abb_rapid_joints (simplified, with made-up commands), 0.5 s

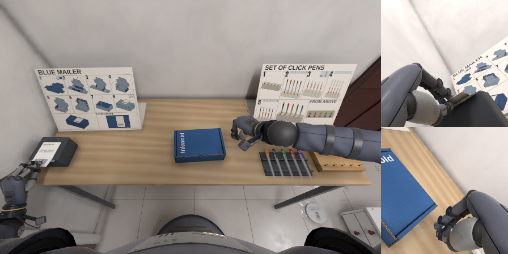R joints 70 64 -100 126 26 -46 64, 464 -183 132, 10 4 -99, 91 41 11, 0, tips 15 42 124, 24 50 126, 6 50 125, -10 42 60, -22 40 54. L joints -13 63 -48 54 72 91 15, 362 599 83, 97 1 -26, -26 0 -97, 0, tips 15 -40 124, 24 -51 126, 6 -52 125, -10 -43 56, -22 -42 51. Torso joints 770. Base. Head 0 54. Camera 123 0 671, 58 0 -81, 0 -100 0
T_ROB_R: MoveAbsJ [69.8,63.7,-99.6,126.1,25.9,-46.3,63.6], v10, fine, tool0;
T_ROB_R: g_MoveTo 0.0;
T_ROB_R: Set_thumb [15.1,41.8,123.6];
T_ROB_R: Set_index [23.7,50.3,125.6];
T_ROB_R: Set_middle [5.6,49.7,124.7];
T_ROB_R: Set_ring [-9.6,41.6,60.4];
T_ROB_R: Set_little [-21.5,40.3,54.4];
T_ROB_L: MoveAbsJ [-13.0,63.2,-47.7,53.5,72.2,90.9,15.0], v10, fine, tool0;
T_ROB_L: g_MoveTo 0.0;
T_ROB_L: Set_thumb [15.2,-40.4,123.8];
T_ROB_L: Set_index [23.8,-51.4,125.8];
T_ROB_L: Set_middle [6.3,-51.6,125.3];
T_ROB_L: Set_ring [-9.9,-42.8,55.9];
T_ROB_L: Set_little [-21.8,-41.7,50.6];
Set_torso [769.7];
Set_base [0.0,0.0,0.0];
Set_head [-0.1,54.3];

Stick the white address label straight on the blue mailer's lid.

T_ROB_R: MoveAbsJ [69.8,63.7,-99.7,126.0,26.0,-46.3,63.6], v10, fine, tool0;
T_ROB_R: Set_thumb [15.1,44.7,123.0];
T_ROB_R: Set_index [23.2,49.1,125.1];
T_ROB_R: Set_middle [5.6,49.2,125.0];
T_ROB_R: Set_ring [-9.7,41.8,60.4];
T_ROB_R: Set_little [-21.3,40.2,54.4];
T_ROB_L: MoveAbsJ [-22.2,76.2,-44.2,75.8,80.4,90.0,4.3], v200, fine, tool0;
T_ROB_L: g_MoveTo 0.3;
T_ROB_L: Set_thumb [16.3,-53.4,118.8];
T_ROB_L: Set_index [21.2,-43.5,122.4];
T_ROB_L: Set_middle [5.6,-44.9,121.8];
T_ROB_L: Set_ring [-10.0,-43.1,55.8];
T_ROB_L: Set_little [-21.5,-41.7,50.4];
